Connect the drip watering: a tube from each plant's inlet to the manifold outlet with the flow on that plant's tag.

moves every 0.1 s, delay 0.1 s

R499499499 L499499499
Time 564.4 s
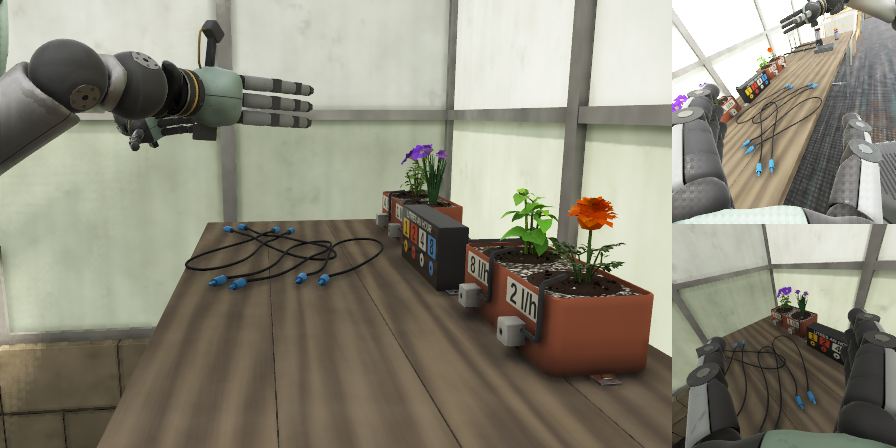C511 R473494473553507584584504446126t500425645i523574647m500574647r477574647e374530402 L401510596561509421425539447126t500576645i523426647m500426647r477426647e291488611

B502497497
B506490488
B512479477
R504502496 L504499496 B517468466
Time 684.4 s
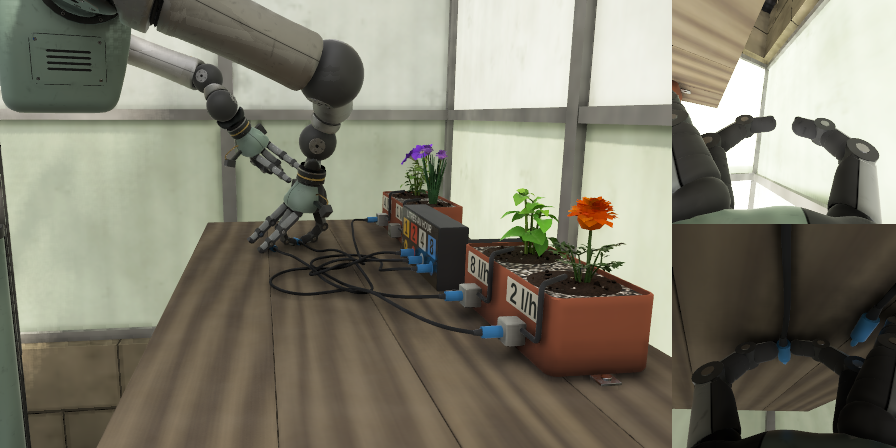C511 R480568559480596520419495442010t500485629i523602630m500513631r477602630e498484474 L461538642551576539439500580015t500517629i523397629m500485631r477397629e356452636

Rt500523482i500493505m500466467r500493505
Rt500522483i500493506m500467469r500493505
Rt500523483i500494505m500466470r500494505
Ri500494505r500493504
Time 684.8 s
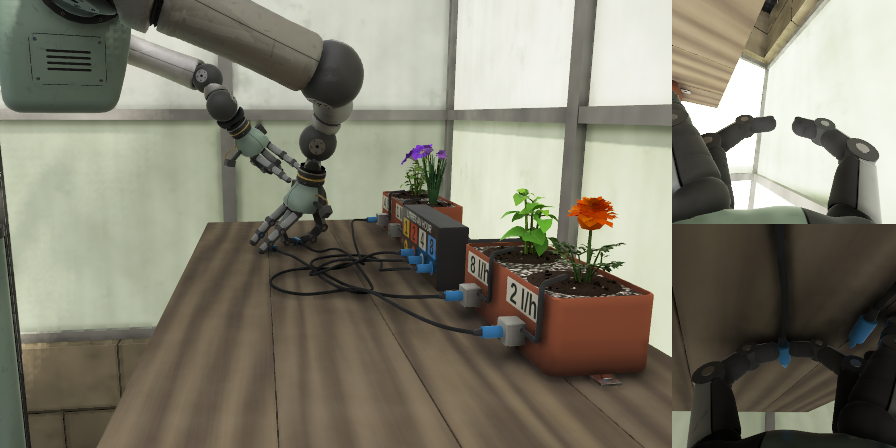C511 R480568559479596519419494442007t500487627i523600632m500511629r477595635e498484474 L461538642551576539439500580015t500517629i523397629m500485631r477397629e356452636

Ri500492506m500466469r500493504
Ri500490507r500493504
Ri500505496r500515489
Ri500509492
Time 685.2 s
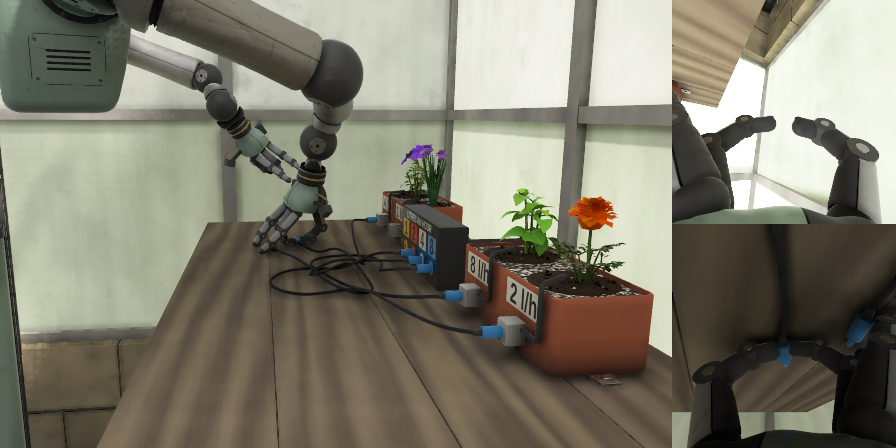C511 R480568559479596518419493442006t500487627i523597634m500511630r477591638e498484474 L461538642551576539439500580015t500517629i523397629m500485631r477397629e356452636

Ri500512489
hold
Ri500500499
Ri500496504
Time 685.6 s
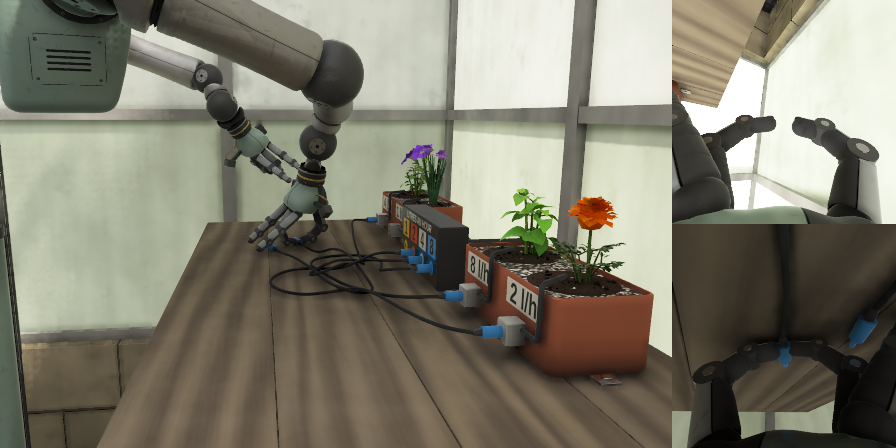C511 R480568559479596519419494442006t500488627i523607625m500511630r477603629e498484474 L461538642551576539440500580015t500517629i523397629m500485631r477397629e356452636

Ri500495505
hold
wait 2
R500494499500502500500
R501487499500505500500
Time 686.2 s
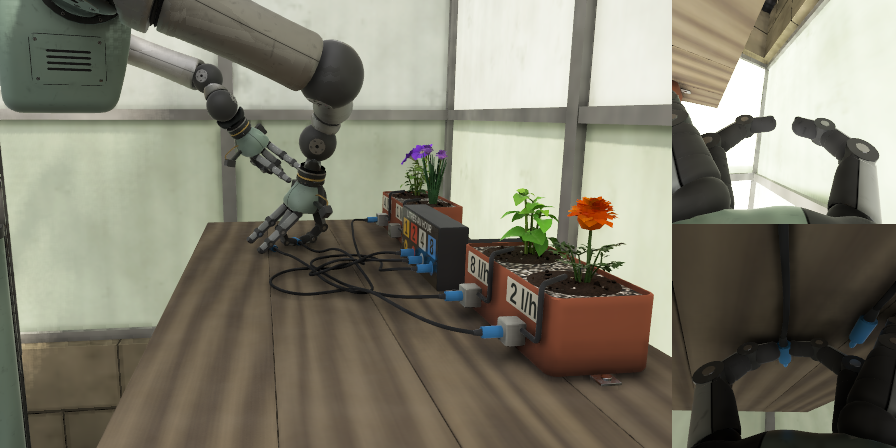C511 R480568559480596519419494442006t500488627i523602630m500511630r477603629e498484474 L461538642551576539439500580015t500517629i523397629m500485631r477397629e356452636

R504483500500512500500
R507483499500519500500e505493495
R510486499500524500500e507489493
R513489499500526500500
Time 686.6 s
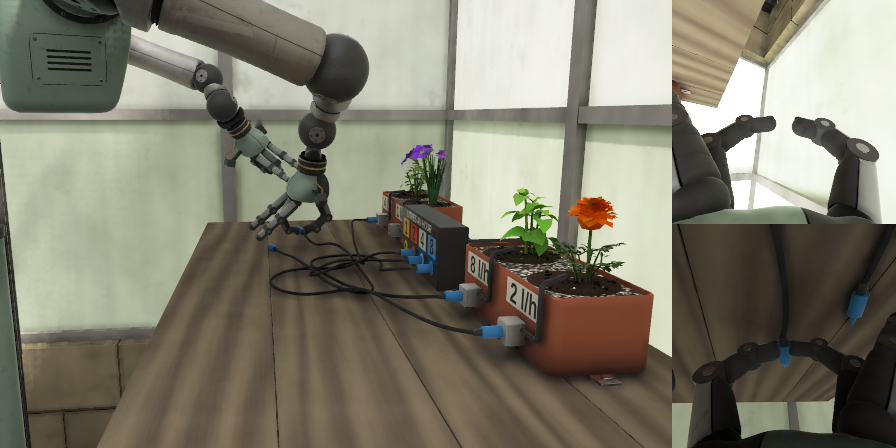C511 R483561559485596524406494466006t500488627i523602630m500511630r477603629e501480471 L461538642551576539439500580015t500517629i523397629m500485631r477397629e356452636

R514492500500527500500
R514495500499527500500
R513496500499527500500
R513497500500527500500e501496501
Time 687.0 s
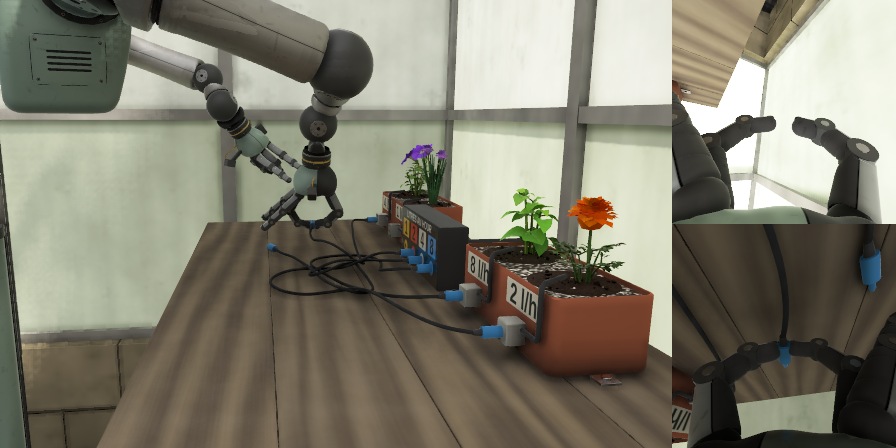C511 R490559560496596526400494506006t500488627i523602630m500511630r477603629e501481469 L462538642551576539440500580015t500517629i523397629m500485631r477397629e356452636

R514498499500527500500e502492502
R514498499500526500500e500495504
R513500500500527501500
R513500500500527501500
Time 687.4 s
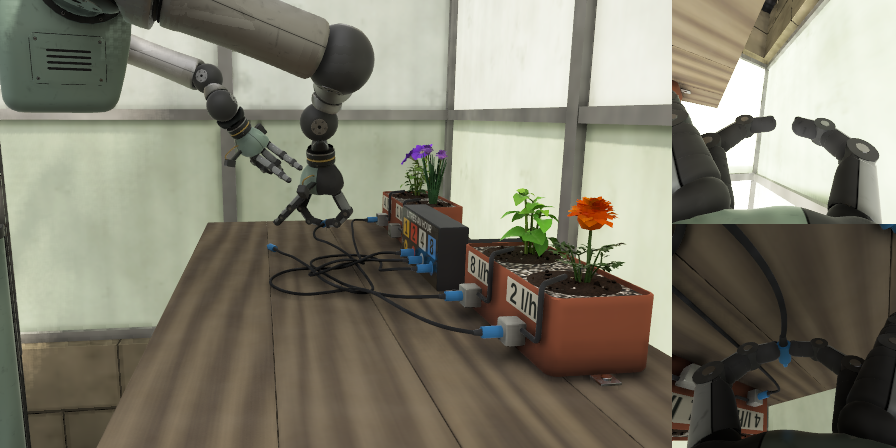C511 R497559560506597526411493545006t500488627i523602630m500511630r477603629e501479470 L461538642551576539439500580015t500517629i523397629m500485631r477397629e356452636

R512500500500526500500e499494510
R513500500500527500500e499492511
R514500500500527500500e498493512
R514501499500527501500e498491513
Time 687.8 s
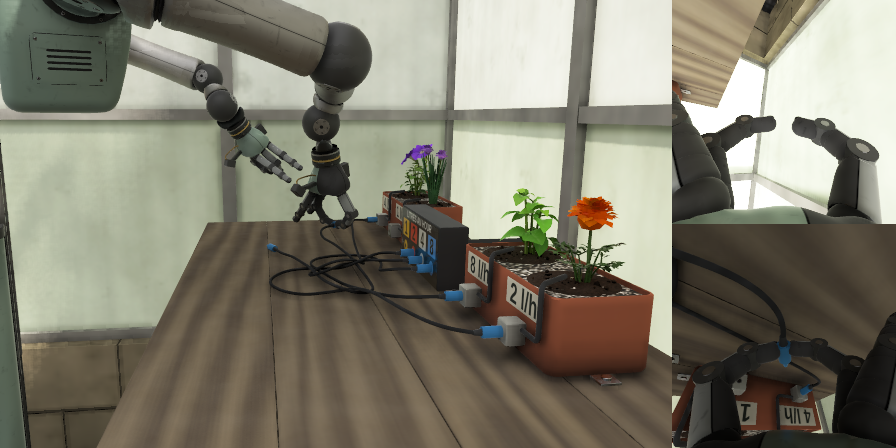C511 R503559560514597521436493577006t500488627i523602630m500511630r477603629e501477474 L461538642551576539439500580015t500517629i523397629m500485631r477397629e356452636

R515501500500527501500e496494514
R516502501500526500500e495494515
R516504500501525500500e495493516
R516504500501523500500
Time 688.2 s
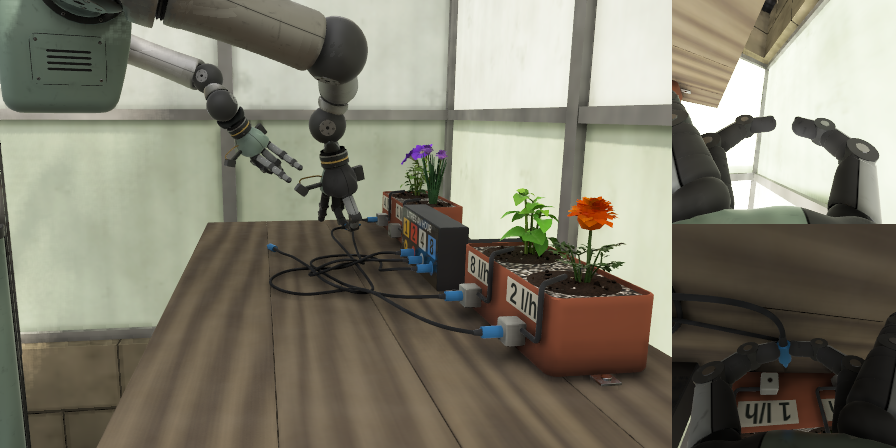C511 R510561561520597514471492595006t500488627i523601630m500511630r477603629e499474480 L461538642551576539439500580015t500517629i523397629m500485631r477397629e356452636

R514504501501516500500
R511506501500509500500
R507503500
hold
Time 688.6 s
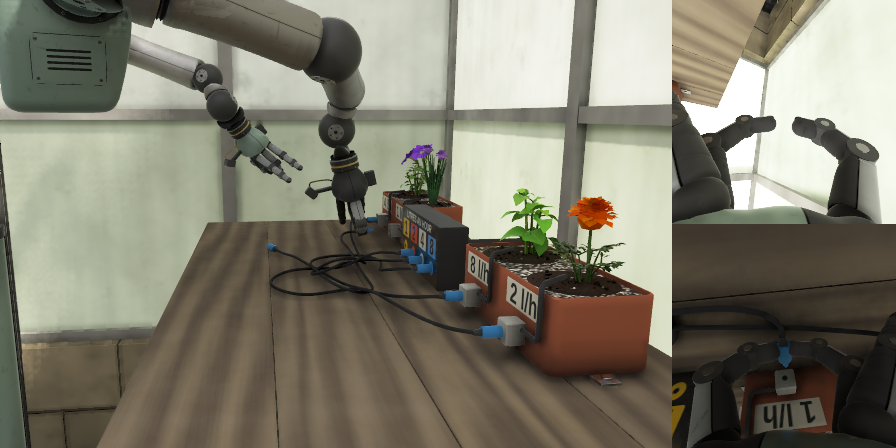C511 R515563561522597511487492599006t500488627i523601630m500511630r477603629e498474483 L462538642551576539439500580015t500517629i523397629m500485631r477397629e356452636

hold
hold
hold
R506499498500501503500
R511498498500501505500
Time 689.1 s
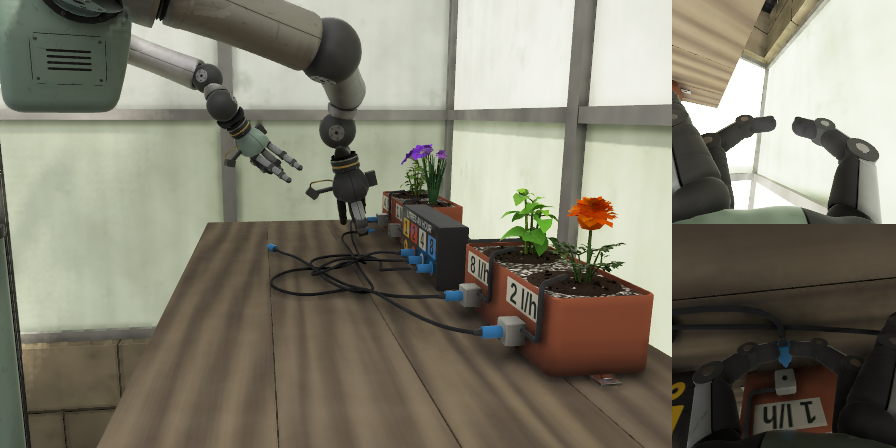C511 R516563561521597511487492599006t500488627i523601630m500511630r477603629e498474483 L461538642551576539439500580015t500517629i523397629m500485631r477397629e356452636

R513497499500501505500
R511498500500501504500
R510498500
R508499500
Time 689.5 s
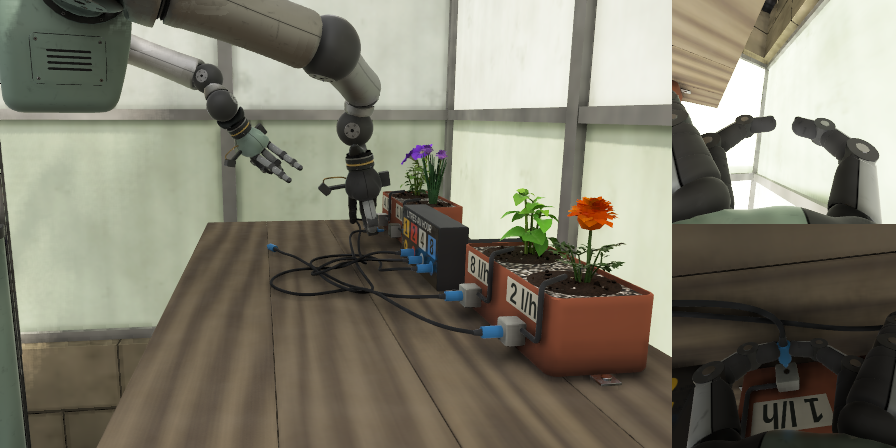C511 R521563561515598510488491599006t500488627i523601631m500511630r477603629e497473484 L461538642551576539440500580015t500517629i523397629m500485631r477397629e356452636

R507499499
R506499499
R505499499
R505499499
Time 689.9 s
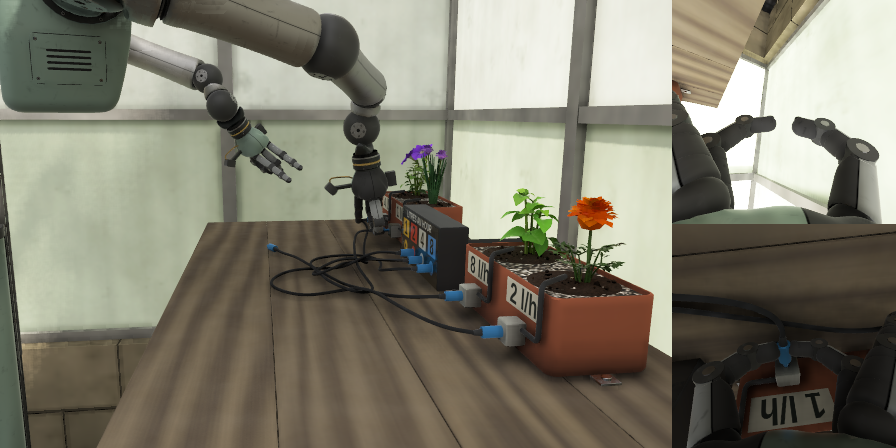C511 R524563561515598510488491599006t500488627i523600631m500511630r477603629e497473485 L461538642551576539439500580015t500517629i523397629m500485631r477397629e356452636

R507498499
R509498499
R512498498
R512498498
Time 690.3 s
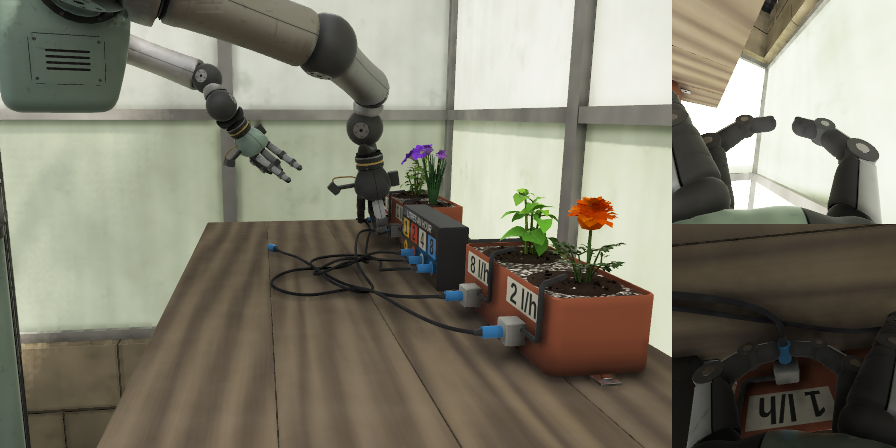C511 R525563562514598510488491599006t500488627i523600631m500511630r477603629e497472486 L461538642551576539439500580015t500517629i523397629m500485631r477397629e356452636

R514498498
R516498497
R515498497
hold
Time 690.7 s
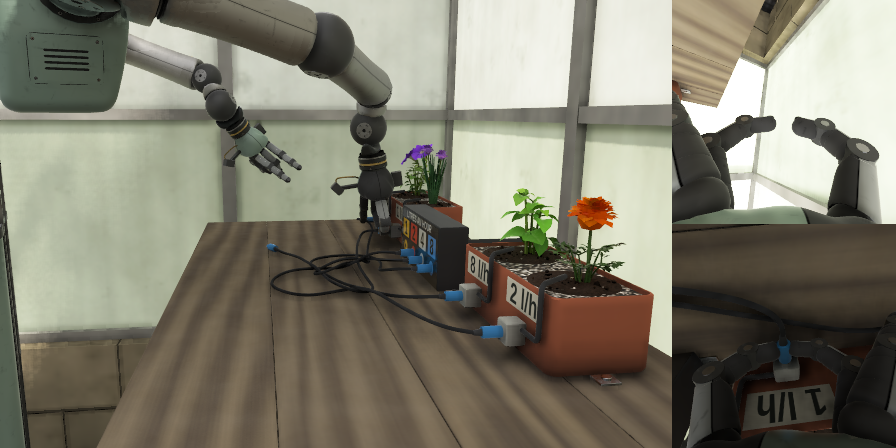C511 R527563562514598511487491599006t500488627i523601631m500511630r477603629e496472487 L461538642551576539439500580015t500517629i523397629m500485631r477397629e356452636

hold
R506498498
R501499498
R498499498
R496500498
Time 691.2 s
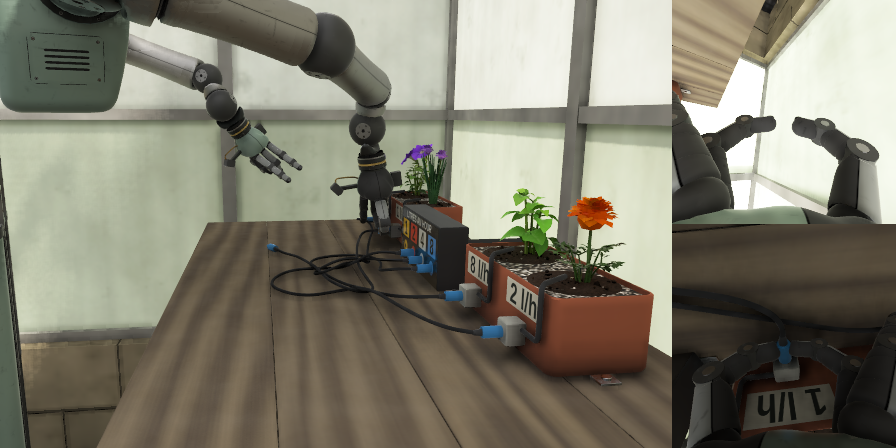C511 R527563562515598511488491599006t500488627i523601631m500511630r477603629e497472486 L462538642551576539440500580015t500517629i523397629m500485631r477397629e357452636

hold
hold
hold
R497499498
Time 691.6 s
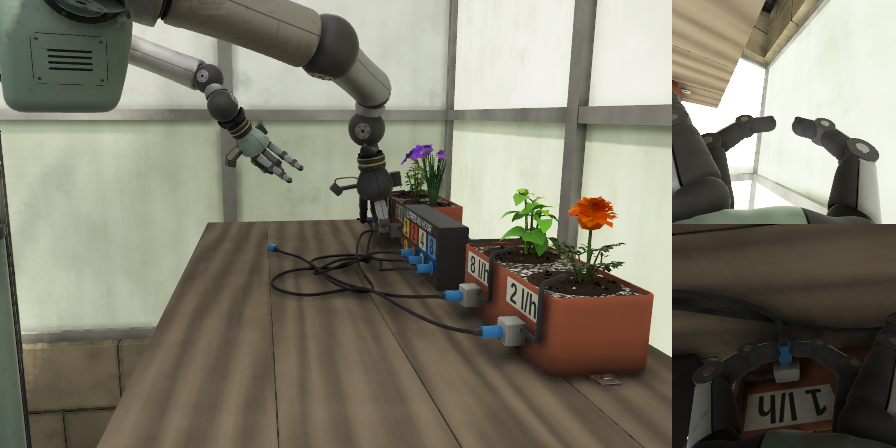C511 R526563562515598511488491599006t500488627i523601631m500511630r477603629e497473486 L462538642551576539440500580015t500517629i523397629m500485631r477397629e356452636

Rt500508496i500502498m500477484r500499501
R498499498t500494502m500505501
R500499498t500493502i500502498m500506501
Ri500504496m500508500
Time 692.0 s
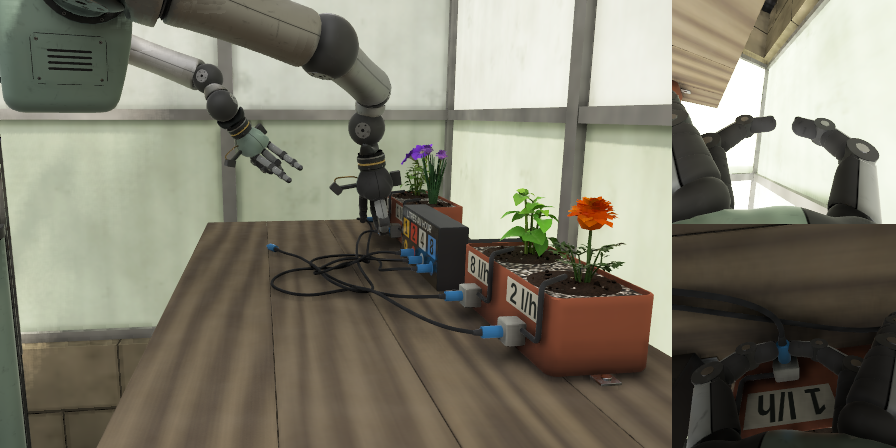C511 R526563562515598510488491599013t500484629i523601631m500514630r477603629e497472486 L461538642551576539439500580015t500517629i523397629m500485631r477397629e356452636

R500499498m500505500
R499498498t500499500i500505495m500501500
R497496498t500501500i500505495m500498500
R493491498i500505494
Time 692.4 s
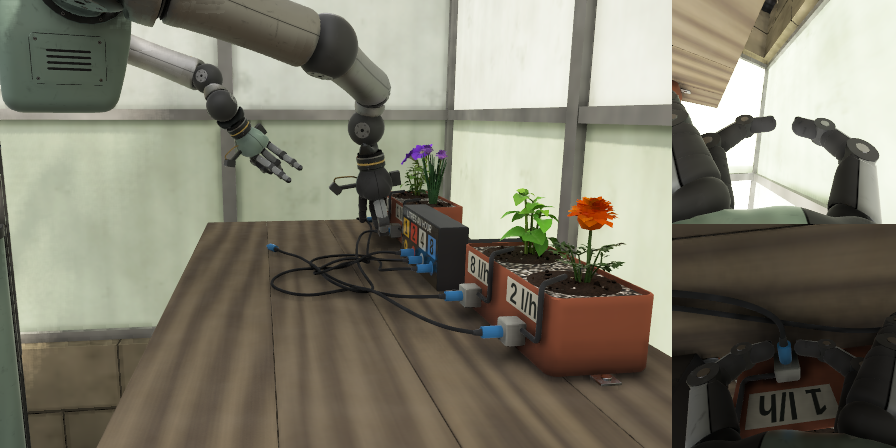C511 R526562562515598510488491599019t500481629i523602630m500517630r477602629e497472486 L461538642551576539439500580015t500517629i523397629m500485631r477397629e356452636

R488485497500500500500
R483483496501495499500t500501500i500505494
R480484495501489498500i500504496e509489487
R476487492501481496500i500502498e512483482
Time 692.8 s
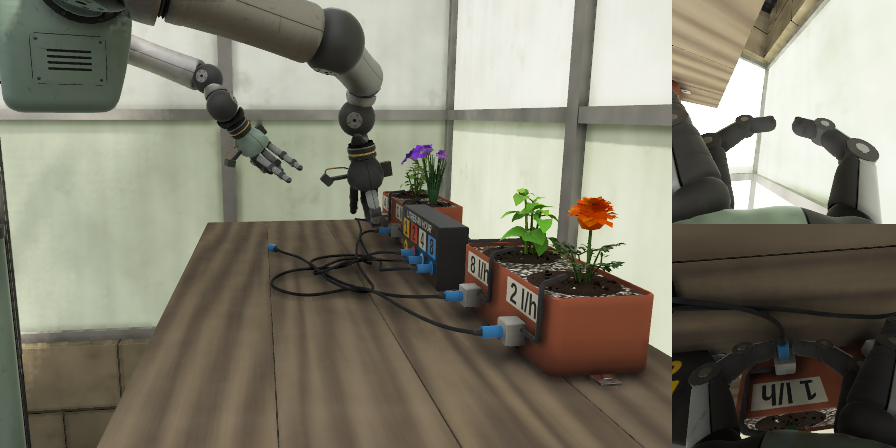C511 R519556561516598513480491598016t500482629i523603629m500516630r477602629e500469481 L461538642551576539440500580015t500517629i523397629m500485631r477397629e356452636

R472489489502474494500i500501499
R471492488503471494500
R473493488504469494500i500501499
R474495487505469495500
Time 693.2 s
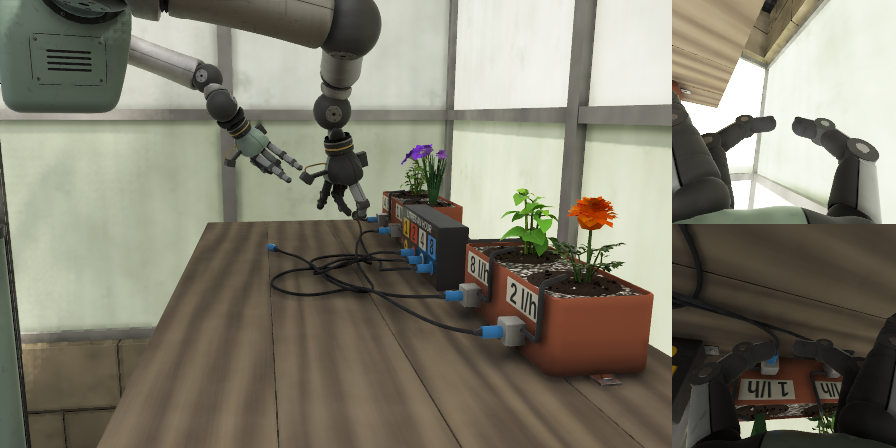C511 R507552557518595524441491580016t500482629i523602630m500516630r477602629e505466469 L461538642551576539440500580015t500517629i523397629m500485631r477397629e356452636

R475497487506469496500
R475498487506469496500
R476498488506469496500
R477499488507469498500
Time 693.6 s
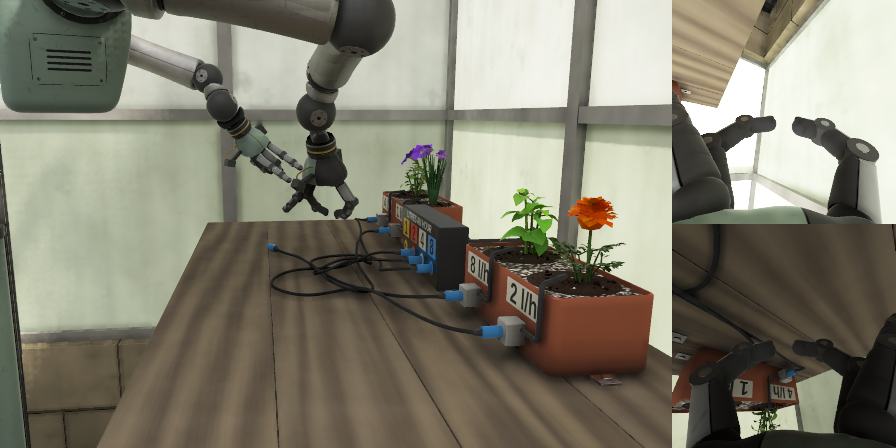C511 R496551552509592539411491544016t500482629i523602630m500516630r477602629e508467454 L462538642551576539440500580015t500517629i523397629m500485631r477397629e356452636

R476501487507469499500
R476502486508469500500
R476503486508468500500
R475505486508468501500
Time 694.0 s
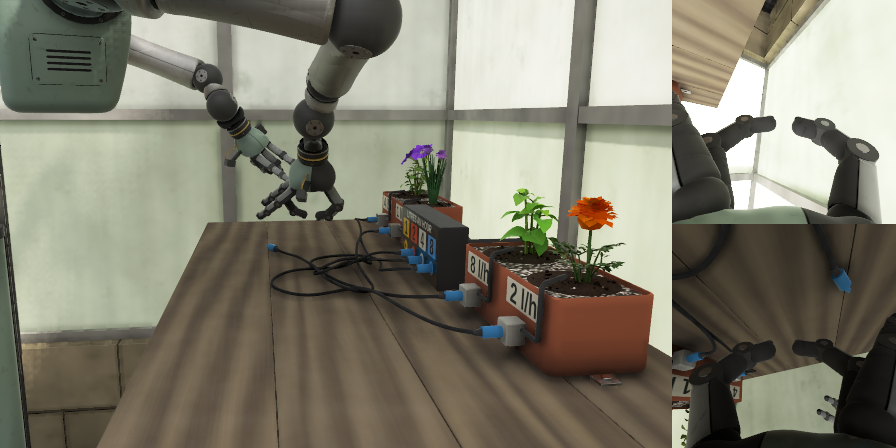C511 R485552547489586549401489497016t500482629i523602630m500516630r477602629e508469441 L461538642551576539440500580015t500517629i523397629m500485631r477397629e356452636

R474508485507469502500
R475511485507472503500
R477513487506476503500
R482514490504483502500
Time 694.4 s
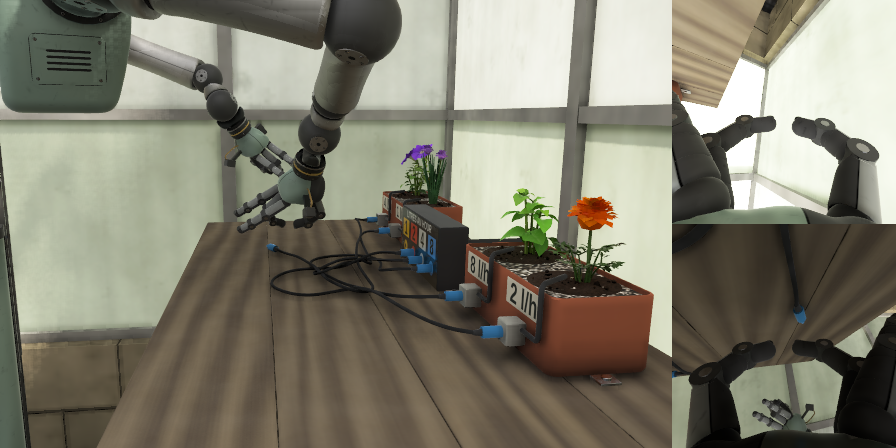C511 R475555542468581549409489460016t500482629i523602630m500516630r477602629e507471437 L461538642551576539440500580015t500517629i523397629m500485631r477397629e356452636

R488512493502491501500
R494507496
R498503498500499500500
hold
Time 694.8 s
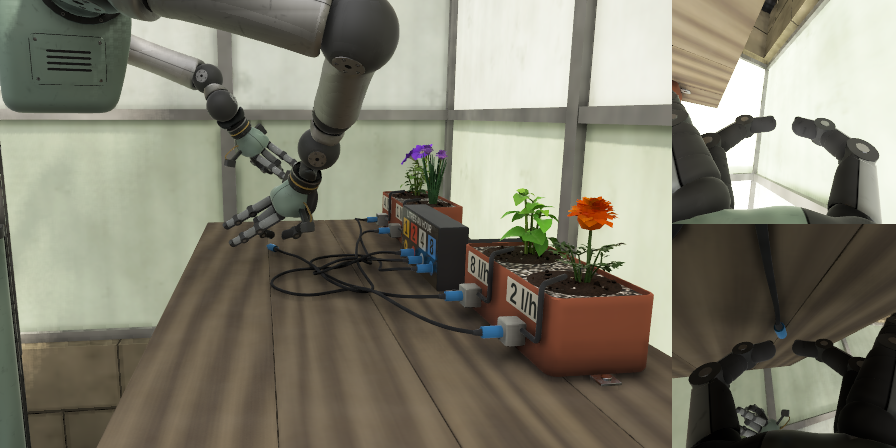C511 R471560540461579547415489449016t500482629i523602630m500516630r477602629e507474437 L461538642551576539439500580015t500517629i523397629m500485631r477397629e356452636

hold
R498500501497499497500
R497502504493497494500
R496504506490496491500
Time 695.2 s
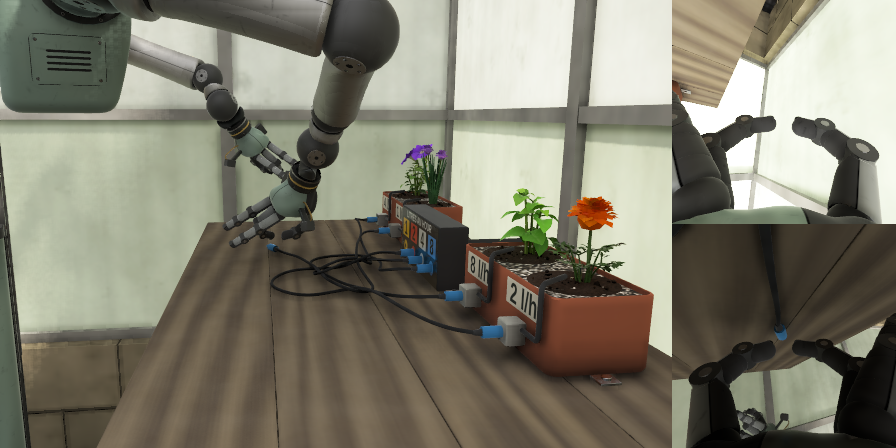C511 R470561540464583542416490447016t500482629i523602630m500516630r477602629e507473442 L462538642551576539439500580015t500517629i523397629m500485631r477397629e356452636

R496505506489496490500
R497506504489496490500
R498506503490496490500
R497507502492497491500e496491534
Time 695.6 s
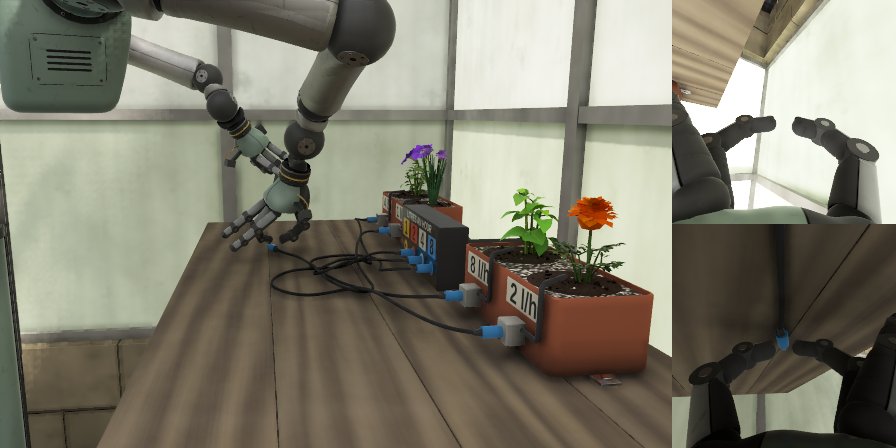C511 R470564543474593526418493443016t500482629i523602630m500516630r477602629e507469458 L461538643551576539439500580015t500517629i523397629m500485631r477397629e356452636

R498508502494498494500
R499509500496498497500
R499508500
R499505499
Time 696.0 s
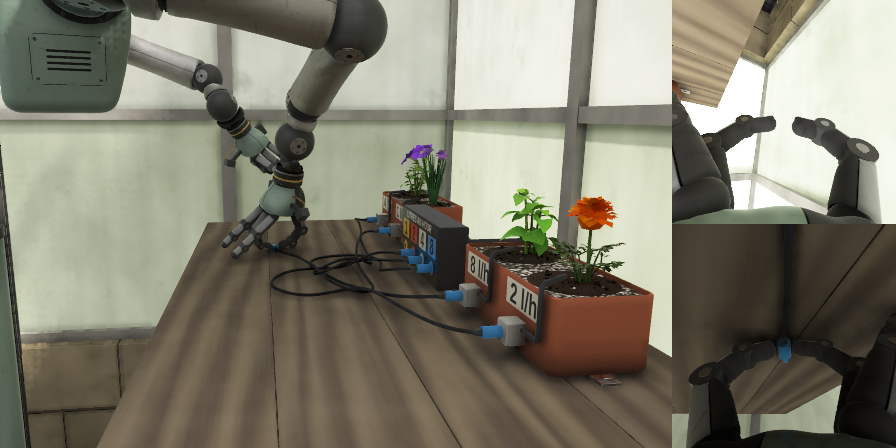C511 R469568544479596519419494441016t500483629i523602630m500516630r477602629e506468466 L461538642551576539439500580015t500517629i523397629m500485631r477397629e356452636

hold
R499501498
hold
hold
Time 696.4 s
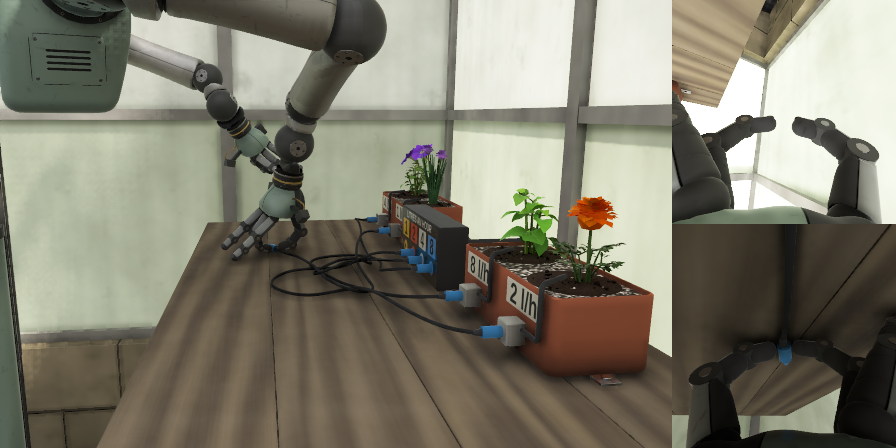C511 R469568544479596519419494441015t500483628i523602630m500516630r477602629e506468466 L461538642551576539440500580015t500517629i523397629m500485631r477397629e356452636

hold
hold
Rt500499501
Rt500500501i500501499m500499500
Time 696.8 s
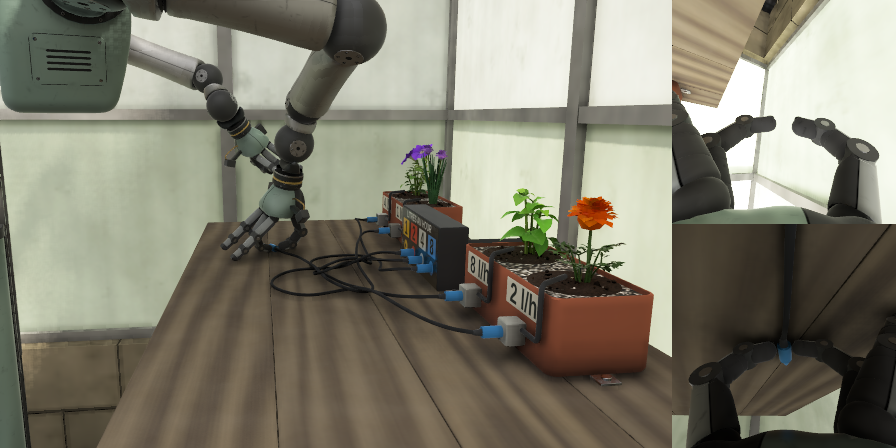C511 R469568544479596519419494441015t500483628i523602630m500516630r477602629e506468466 L461538642551576539439500580015t500517629i523397629m500485631r477397629e356452636

R499501497t500504501m500495500
R498501497
R498501497i500501499m500495500
Rt500502499m500494497
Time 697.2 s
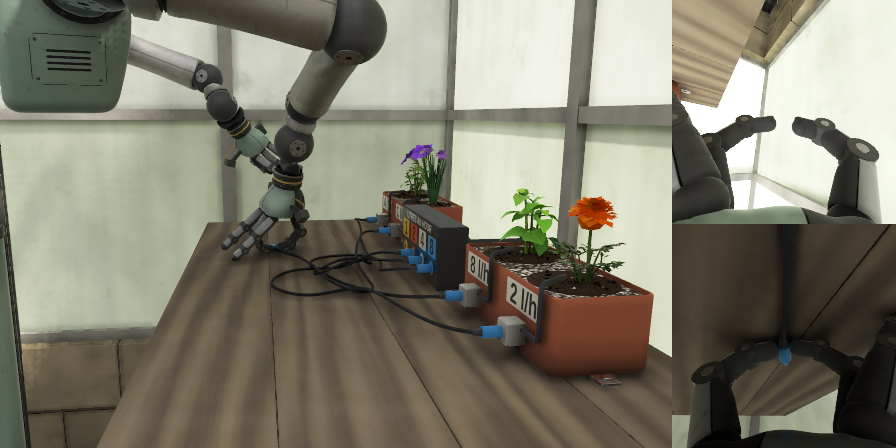C511 R469568543479596519419494441010t500485629i523601630m500513631r477602629e506468465 L461538642551576539439500580015t500517629i523397629m500485631r477397629e356452636

Rt500512492i500499501m500479485r500497502
Rt500520485i500496503m500469472r500494505
Rt500522482i500493506m500467468r500494505
Rt500524482m500466468r500494505
